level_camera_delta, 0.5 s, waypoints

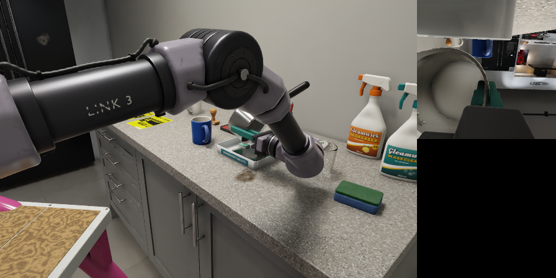R 85 279 787, -64 -5 77, -77 -4 -64, 8. Camera 395, -1 37 93, 100 2 0

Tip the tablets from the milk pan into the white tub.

R498499500501500499492
